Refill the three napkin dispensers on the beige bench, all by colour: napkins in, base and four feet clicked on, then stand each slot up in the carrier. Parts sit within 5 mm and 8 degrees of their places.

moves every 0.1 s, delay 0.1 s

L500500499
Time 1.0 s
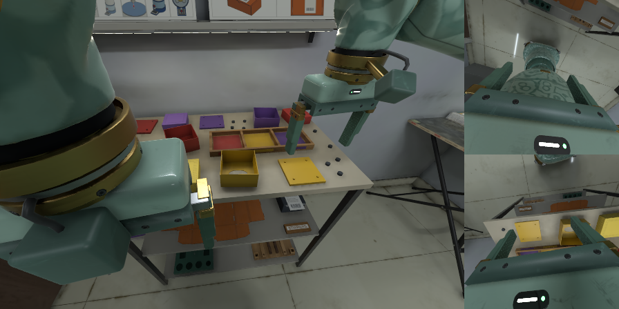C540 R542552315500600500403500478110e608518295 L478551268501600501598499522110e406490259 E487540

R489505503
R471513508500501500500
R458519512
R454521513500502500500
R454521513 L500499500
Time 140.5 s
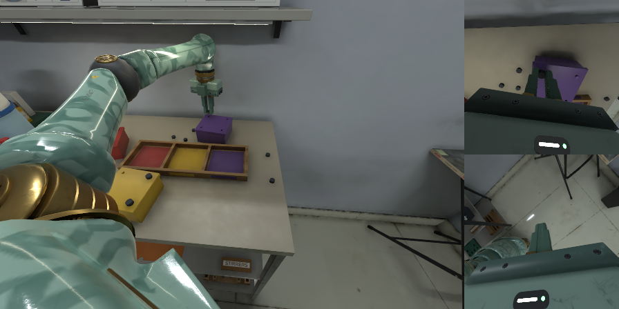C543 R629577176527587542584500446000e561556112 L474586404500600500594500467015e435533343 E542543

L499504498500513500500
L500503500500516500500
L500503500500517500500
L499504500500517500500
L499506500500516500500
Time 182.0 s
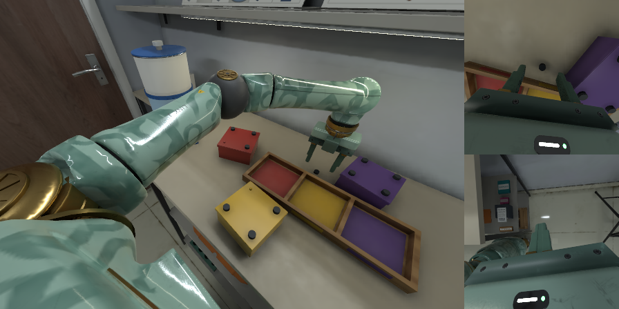C543 R629577176527587542584500446000e561556112 L568596341500600500581500442063e496537332 E542543

L499499500
hold
hold
L501511498500500500466
L502521496
L502521497
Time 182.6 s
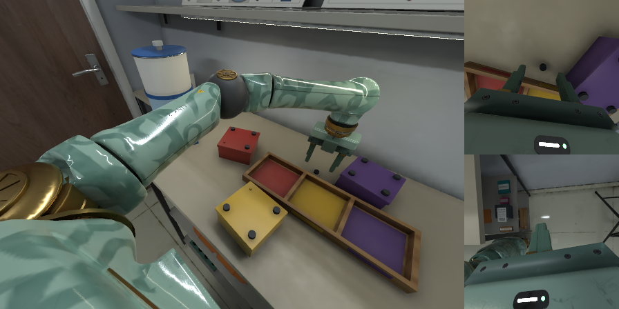C543 R629577176527587542584500446000e562556112 L568597341500600500581500442057e496538332 E542543

L501514499
L499509500
L499505500
L499502500
hold
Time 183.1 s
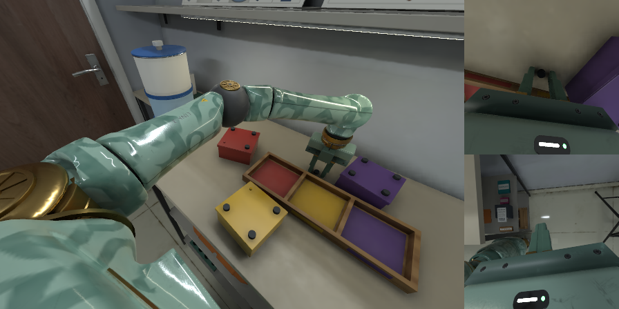C543 R629577176527587542584500446000e562556112 L568604341500600500581500442029e497542332 E542543

hold
L500500500
L500498500500500500478
hold
hold
hold
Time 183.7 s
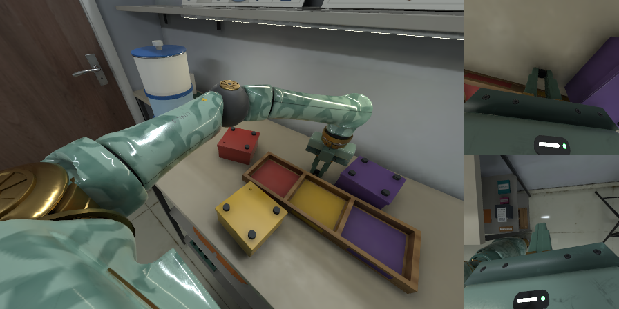C543 R629577176527587542584500446000e562556112 L568604341500600500581500442015e497542332 E542543

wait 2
L500492500
L498484500500499500500
L488470503500496500500
L477462506499492500500
L464462511499490501500
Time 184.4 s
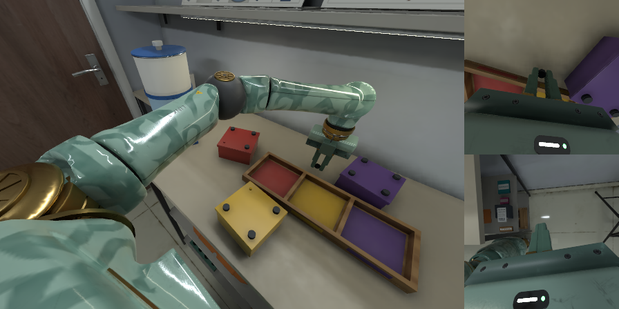C543 R629578176527587542584500446000e561556112 L565595342501600501583500445015e495538333 E542543

L456470513499490501500
L450478514499491501500
L447485515500491501500
L446490515500490501500
L446493515499490501500
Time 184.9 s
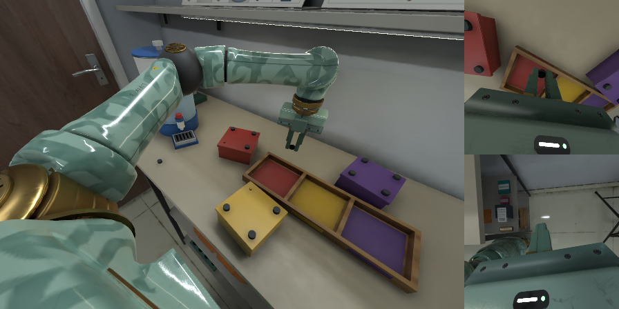C543 R629577176527587542584500446000e562556112 L542583348501600501591500459015e473528342 E542543

L445497516499490501500
L445499516499490501500
L445501515500490500500
L445502515500490500500
L446503515500491501500
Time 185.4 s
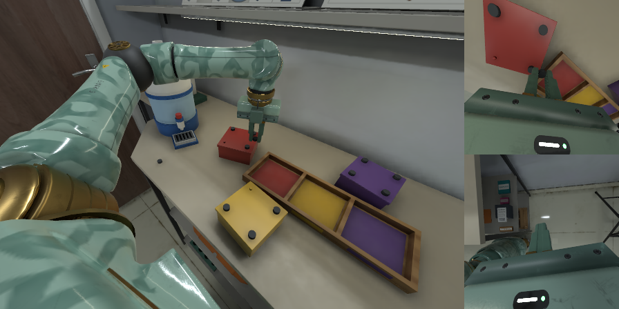C543 R629577176527587542584500446000e562556112 L514582356501600500597499476015e446527344 E542543

L449504515499491501500
L456507513500492501500
L464509510500493501500
L479506506
L492502502500498500500
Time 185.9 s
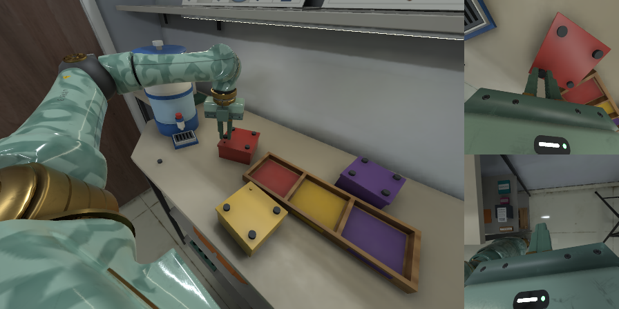C543 R629577176527587542584500446000e562556112 L492585362500600500599500490015e425532340 E542543

hold
L500500499500500500500
hold
L500500500
L501501498
L503505495
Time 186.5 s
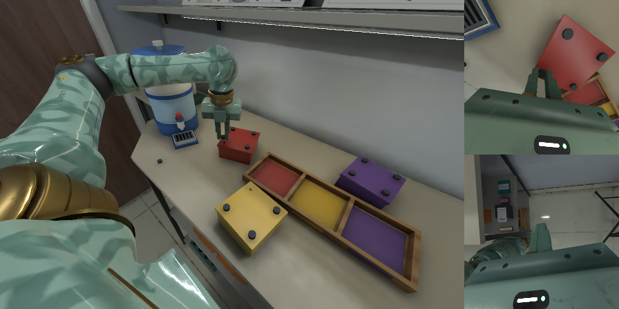C543 R629577176527587542584500446000e562556112 L491586362500600500600500490015e423533339 E542543

L504507494500504500500
L503506497500510500500
L501504499500515500500
L499503500500517500500
L499505500500517500500
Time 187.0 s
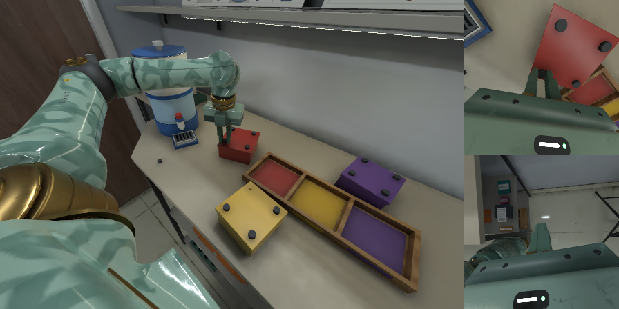C543 R629577176527587542584500446000e562556112 L492588361500600500597500475015e424534340 E542543

L499506500499517500500
L499508500499513500500
L499509500499507500500
L499511500
L499512500
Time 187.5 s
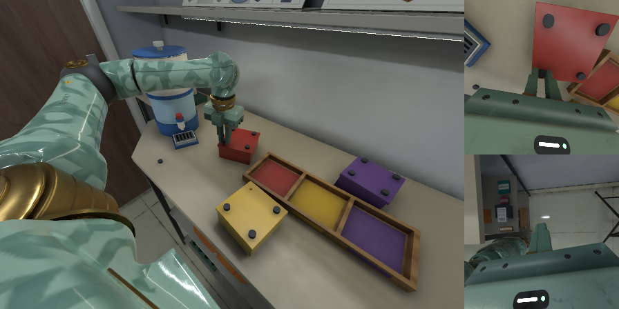C543 R630578177527587542584500446000e562556113 L492588361500600501589500455015e424535341 E542543

L500514500
L500515500
L500514501
hold
hold
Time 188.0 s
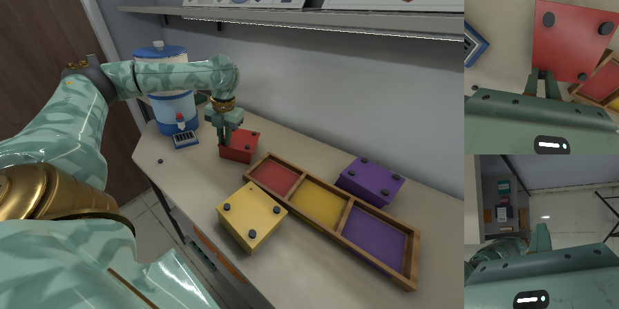C543 R630578177527586542584500446000e562556113 L492589361500600501589500455015e424535341 E542543

hold
L500513501
L500514501
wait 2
L500508501
L500504501
L500503501
L500502501500500500519
hold
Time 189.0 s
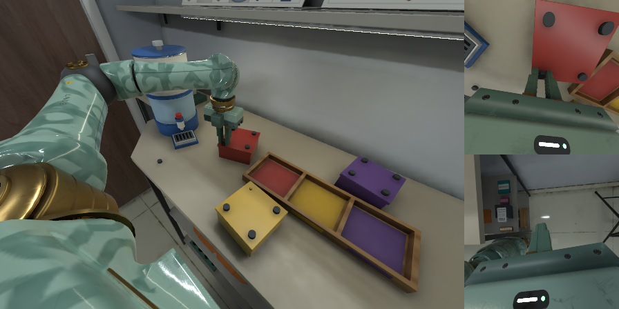C543 R629577176527587542584500446000e562556112 L492589361500600500589500455015e423535340 E542543

hold
hold
L500500500
L500490500e502492500
L500480500
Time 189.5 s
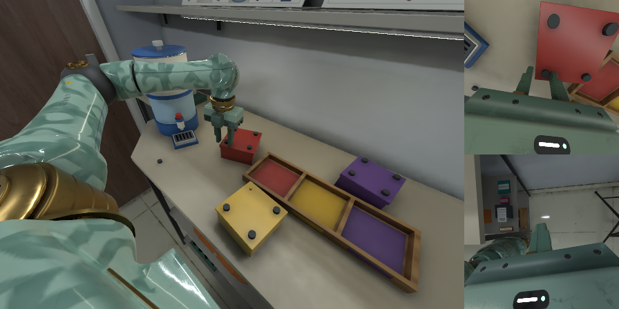C543 R629577176527587542584500446000e562556112 L492589361500600500589500455034e423535340 E542543

L499483500
L499493500
hold
L500500500
hold
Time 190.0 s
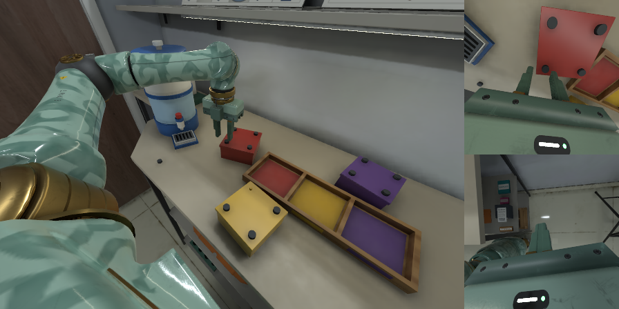C543 R629577176527587542584500446000e562556112 L492584361500600500589500455034e423532340 E542543

hold
hold
L500501499
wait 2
L500500500
hold
L500500500500500500466
hold
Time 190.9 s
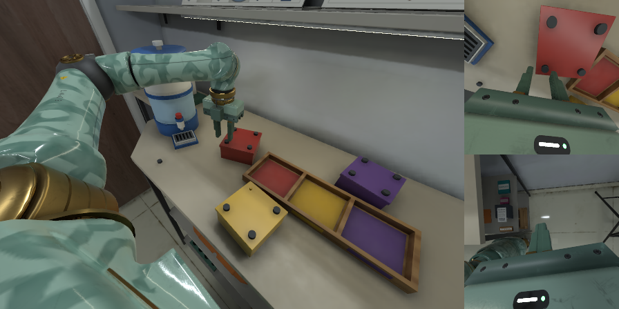C543 R629577176527587542584500446000e562556112 L492584361500600500589500455031e423532340 E542543

hold
hold
L502502500
L505507500
L506510500
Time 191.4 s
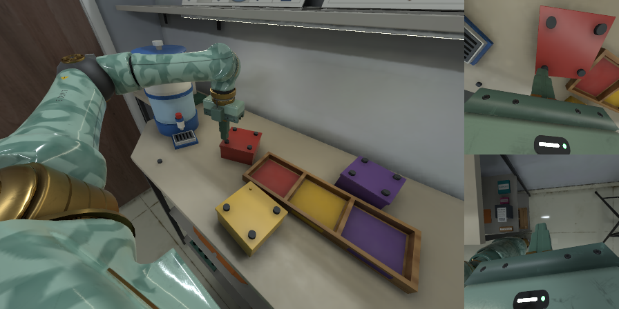C543 R629577176527587542584500446000e562556112 L493585361500600500589500455000e424532340 E542543

L503507500
L501503500
L500504500
L500505500
L500506500
L499508500
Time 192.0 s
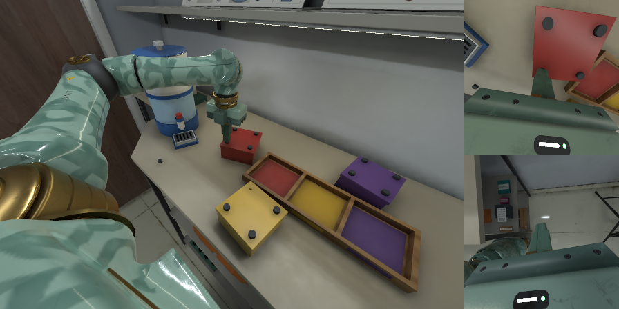C543 R629577177527587542584500446000e562556113 L494587361500600500589500455000e425533341 E542543

L499509500
hold
hold
L500511500
L500512500
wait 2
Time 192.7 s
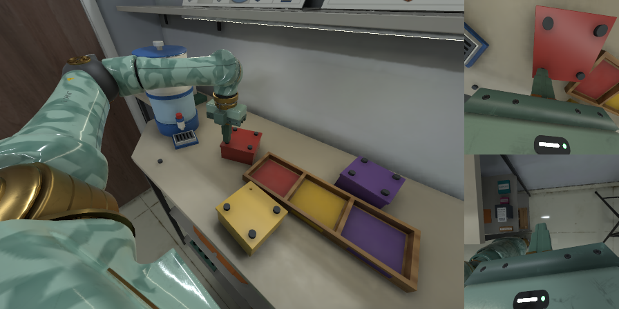C543 R630578177527586542584500446000e562556113 L494587361500600501589500455000e425533341 E542543

L500499500
L496489499499499500540
L479487497500498500540
L459491493500497500540
L448497491500496500523
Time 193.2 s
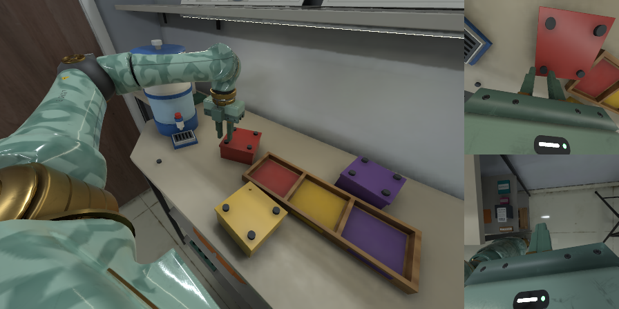C543 R629577176527587542584500446000e561556112 L491584360500600500590500456039e422532339 E542543

L446500492500495500500
L447500492499495500500
L447500492499495500500
L447503493500495501500
L447507493500495501500
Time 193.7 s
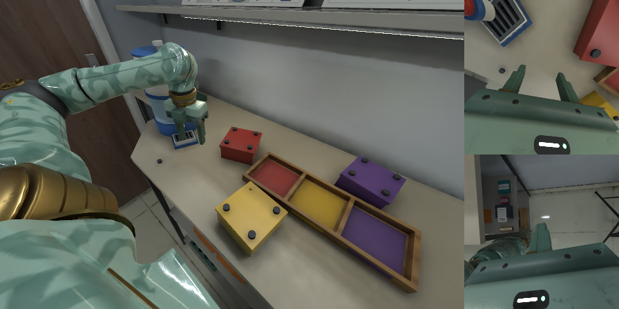C543 R629577176527587542584500446000e562556112 L464584356501600500593499464062e400541325 E542543

L449512492500496501500
L452517493499496500500e475520463
L461523494499496500500e483522469
L473525496500496501500e489519477
L486517498e494510487
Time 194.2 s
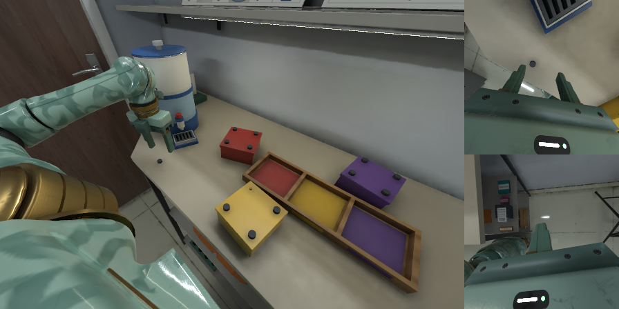C543 R629577176527587542584500446000e562556112 L439591352501600500596499471062e385551307 E542543

L495507499e498501496
hold
hold
hold
hold
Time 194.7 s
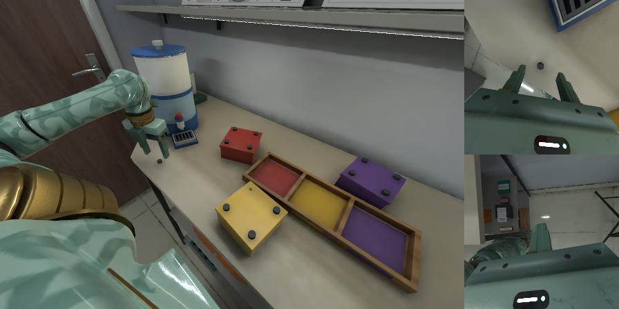C543 R629577176527587542584500446000e562556112 L436596352500600500596500473062e384553304 E542543

L499511500500500500466
L498521500
L498521500
L499514500e500508497
L499508500e500506498
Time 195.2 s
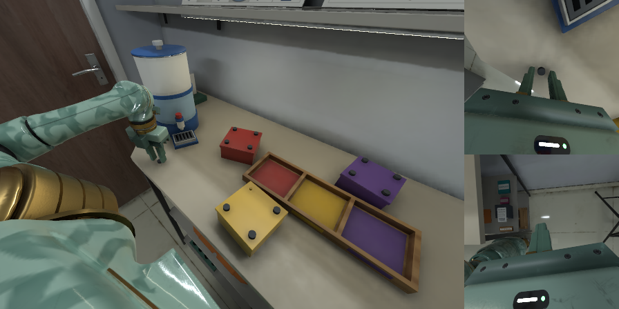C543 R629577176527587542584500446000e562556112 L435603352500600500596500473028e384554303 E542543

L500505500
L500503500
L500501500
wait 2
L499501500
L499502500
hold
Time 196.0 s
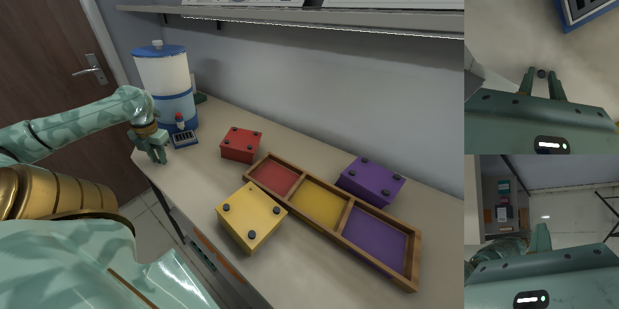C543 R629577176527587542584500446000e562556112 L435605352500600500596500473028e383556302 E542543

L499502500500500500500
hold
hold
L500500500
L500498500500500500479
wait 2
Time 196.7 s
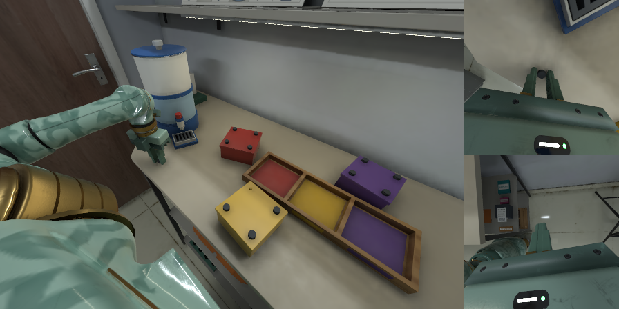C543 R629577176527587542584500446000e562556112 L435604352500600500596500473015e384556302 E542543

hold
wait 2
L500493500
L501484499
L510470494
L521461489e506485515
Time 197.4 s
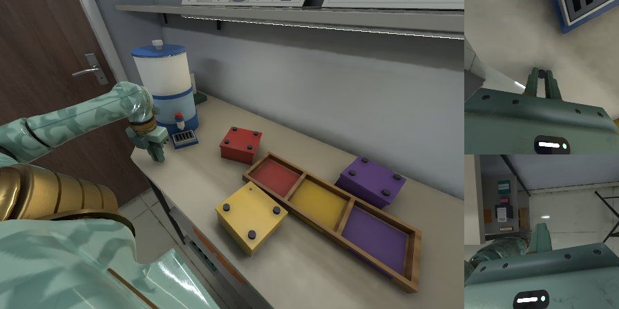C543 R629577176527587542584500446000e562556112 L435601352500600500596500473015e383555302 E542543

L534462482e511483523
L542470478499500500500e514483527
L546479475
L548484474
L550490473
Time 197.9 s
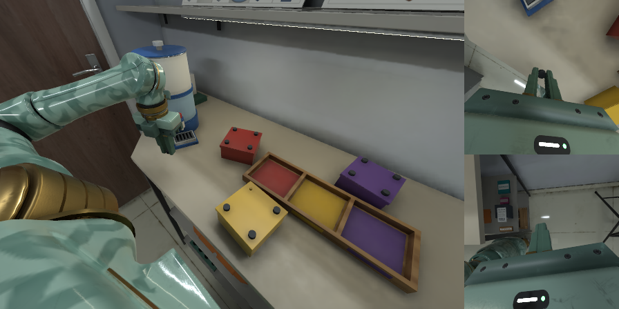C543 R629578176527587542584500446000e562556112 L453585343500600501596500473015e389546314 E542543

L551493472
L551497472
L551499472
L551501473e551479532
L551501473
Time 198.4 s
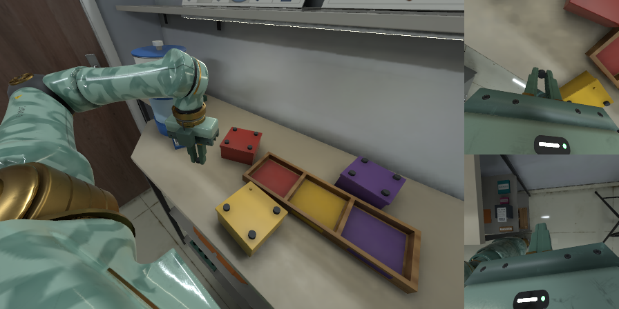C543 R629577176527587542584500446000e562556112 L479582330500600501596501473015e408537332 E542543

L551502473
L551504473
L547507475
L540509479
L524507487
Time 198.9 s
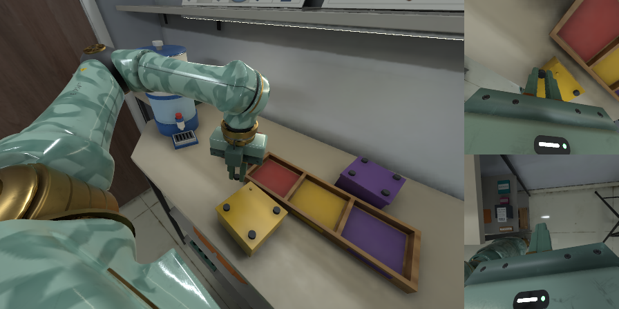C543 R629578176527587542584500446000e562556112 L505584317500600500596500473015e438528343 E542543

L509503495
L501500499
L500500500500500500500
hold
hold
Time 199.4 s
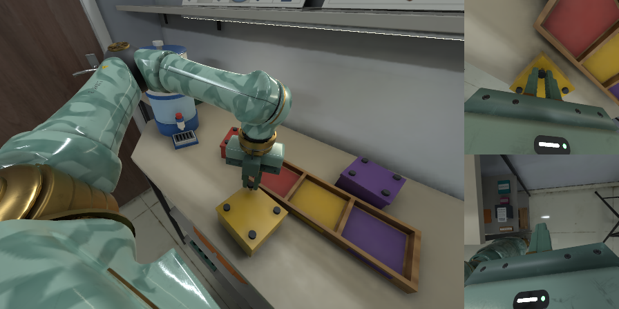C543 R630577176527587542584500446000e562556112 L511585313501600500596500473015e446528344 E542543

L501504500
L502507500500501500500
L502507500500507500500
L500505500500513500500
L499504500500516500500
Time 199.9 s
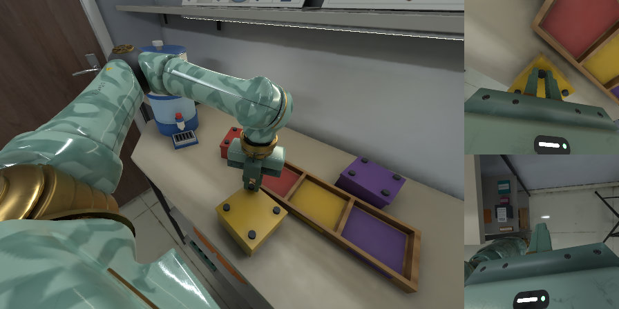C543 R629578176527587542584500446000e561556112 L512588314500600500595500469015e447529345 E542543

L499504500500517500500
L499506500500517500500
L500507500499516500500
L500509501499510500500
L500510501
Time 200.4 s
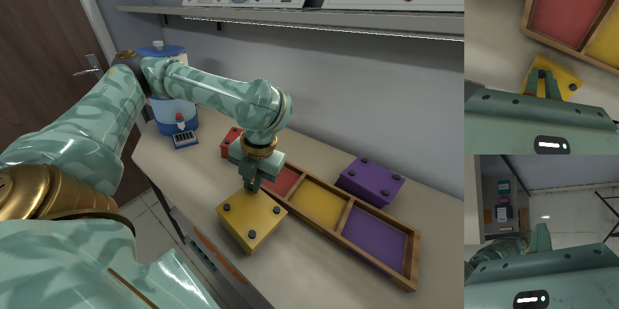C543 R630578177527587542584500446000e562556113 L512588314500600500582500443015e447532345 E542543

L500512501
L499513501
L499514501
L499513501
L500511500
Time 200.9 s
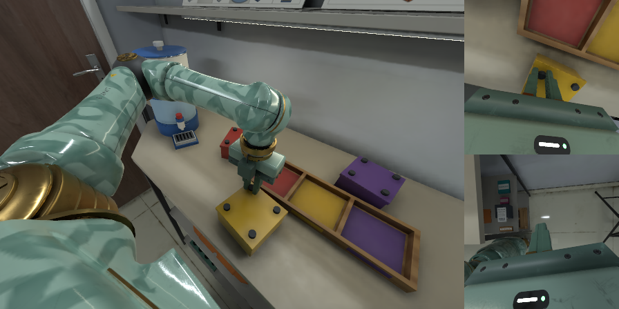C543 R630578177527587542584500446000e562556113 L512590314500600500581500441016e447533346 E542543

hold
hold
L500506501
L500501501
L500500500
L500500500500500500519
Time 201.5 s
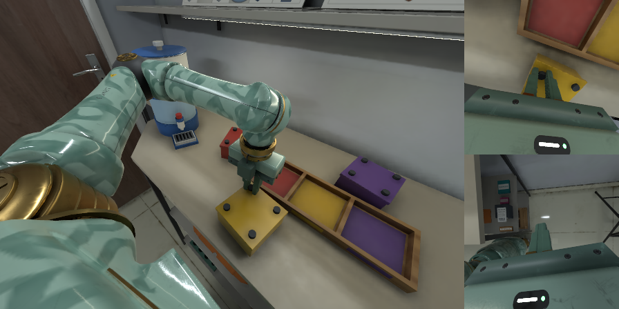C543 R629578176527587542584500446000e562556112 L512589314500600500581500441015e447533345 E542543

hold
hold
hold
L500498500
L500490500
L500481500
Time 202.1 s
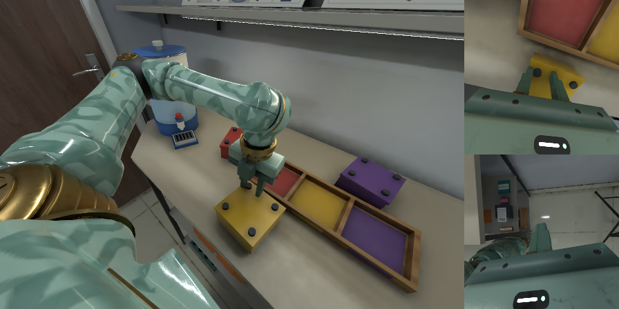C543 R629577176527587542584500446000e562556112 L512589314500600500581500441034e447532345 E542543

L500484500
hold
hold
hold
L499500500500500500466
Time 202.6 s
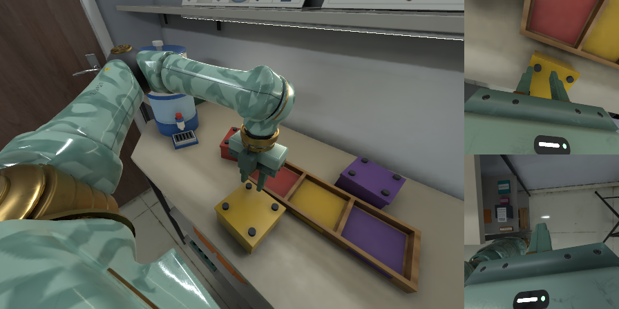C543 R629577176527587542584500446000e562556112 L512584314500600500580500441034e447529345 E542543

hold
hold
hold
L499501500
L497506503
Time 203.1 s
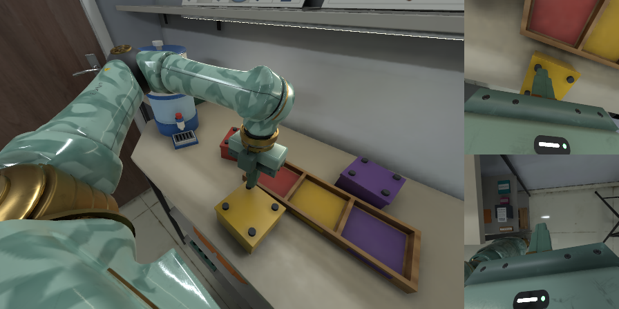C543 R629577176527587542584500446000e562556112 L512584314500600500580500441000e447529345 E542543

L495510505
L496509504
L498505501
L499504500
L499505500
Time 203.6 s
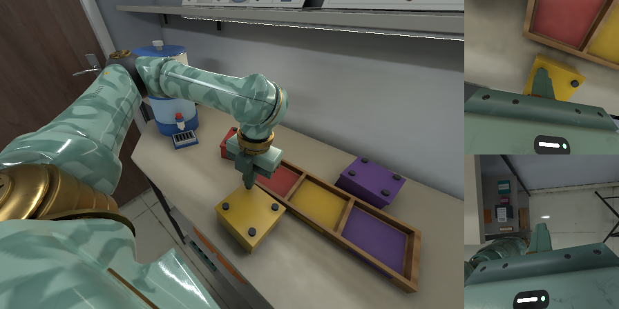C543 R630577176527587542584500446000e562556112 L510587315500600500581500441000e445531345 E542543

L499506500
L499507500
L499508500
L499509500
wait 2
L499510500
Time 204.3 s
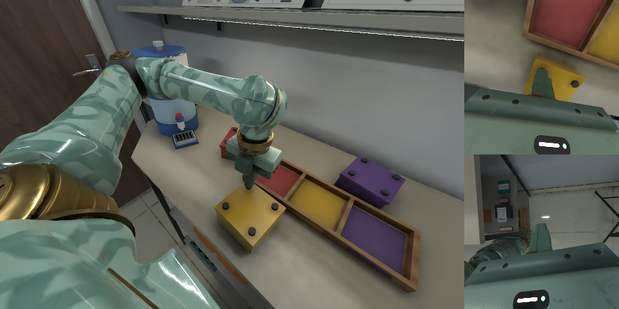C543 R630578177527587542584500446000e562556113 L510587316501600500581499441000e444532345 E542543

L499511500
hold
hold
R492487514505495503540 L499499500
R483475527510490506540 L499489500500502501540
R479468533513487508540e520501506 L499487500500508500540
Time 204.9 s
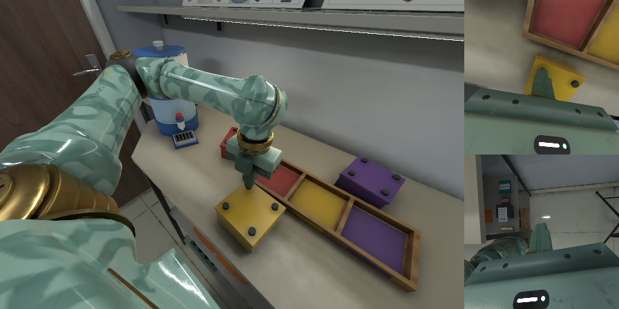C543 R628576178525586545585503448012e562556113 L510587315500600500581500441000e445531345 E542543

R479468532513487508522e523501508 L497491497500515500540
R479468532513487508500e522501508 L497497496500519500540
R478468533513487509500e524501510 L497499497500520500540
R478468532513487509500 L497500498500520500530
R479468531513487508500 L497499497500520500500
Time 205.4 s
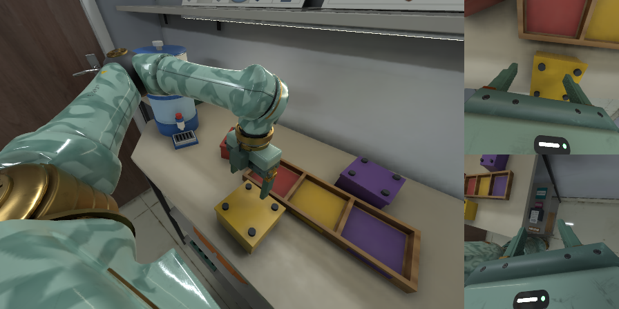C543 R618560195500575566593525471062e573556116 L509584314500600500563500422093e444531345 E542543

R479468530513488508500 L497499497500520500500e500508501
R478468530513488508500 L497500497500520500500
R479468530513488508500 L497500497499520500500
R479467530513487508500 L497499497500520500500
R479467529514487508500 L496499497500519500500
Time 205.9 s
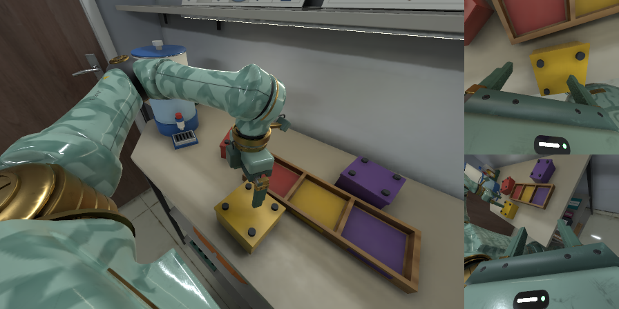C543 R607543211474557578591542499062e585554122 L508583313500600500531500405110e444534345 E542543

R479467529514488508500e519493513 L496500497500519500500
R480467529513488509500e520491515 L497500497500520500500
R480467529513488509500 L497500497500520500500
R480467528513488508500 L497500497500520500500
R479468527514488508500 L496500496499519500500
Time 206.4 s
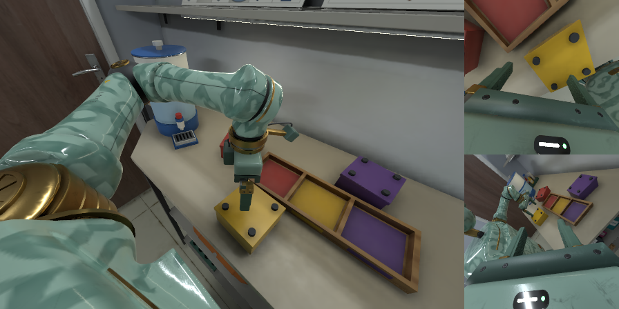C543 R596526226449533580580551530062e596548130 L506583311500600500495500400110e443536345 E542543

R479467528514488508500 L497500497500519500500
R481467527513488508500 L497500497500520500500
R482469526512488508500 L497500497500520500500
R484473522511490507500 L497499497500520500500
R490484514508494505500 L496500497500520500500
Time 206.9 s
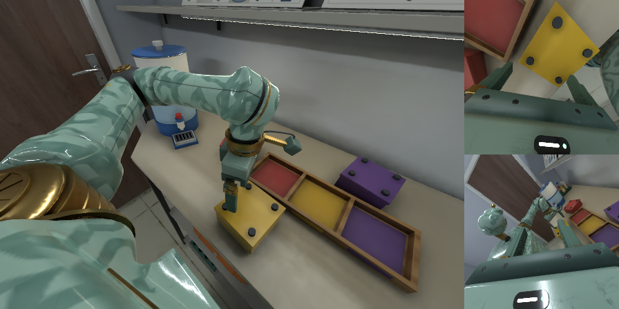C543 R586509240430508571563552558062e605538140 L505583310500600500461500408110e443538345 E542543

L496500497500519500500
R500499500 L497500496499519500500
L497499496499518500500
L498500498500512500500
hold
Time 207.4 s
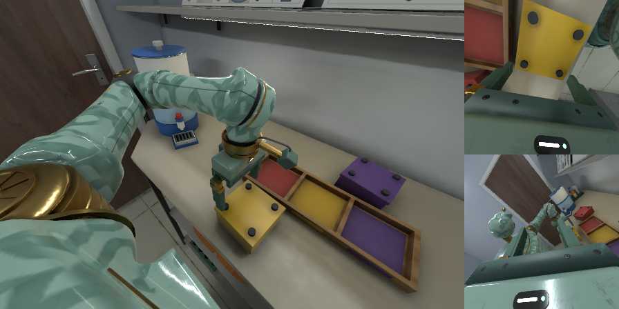C543 R583505244426500567558550564062e607535144 L503583308500600500431499427110e443541345 E542543

hold
hold
L500505500
L499511500500499500500e499513500
L499514499e497515501
